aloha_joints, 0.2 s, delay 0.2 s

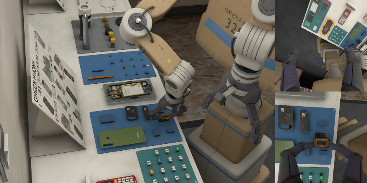R joints 71 6 -121 101 -73 -17 39, 208 -181 36, -13 -22 -97, -87 50 0, 37, tips 0 -27 130, 0 27 130. L joints 129 11 -107 90 -82 38 -104, 386 138 416, 0 0 -100, 0 -100 0, 126, tips 0 75 146, 0 -74 147. Torso joints 596. Base. Camera 1002 404 1096, -53 -49 -69, -72 69 6
[2.254, 0.186, -1.866, 1.565, -1.427, 0.663, -1.814, 1.00, 0.000, 0.075, 0.146, 0.000, -0.074, 0.147, 1.233, 0.098, -2.111, 1.765, -1.282, -0.292, 0.676, 0.29, 0.000, -0.027, 0.130, 0.000, 0.027, 0.130, 0.596, 0.000, 0.000, 0.000]

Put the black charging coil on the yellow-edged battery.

[2.254, 0.185, -1.866, 1.566, -1.427, 0.663, -1.814, 1.00, 0.000, 0.075, 0.146, 0.000, -0.074, 0.147, 1.293, 0.438, -2.225, 1.969, -1.188, -0.409, 0.487, 0.18, 0.000, -0.023, 0.128, 0.000, 0.021, 0.128, 0.596, 0.000, 0.000, 0.000]
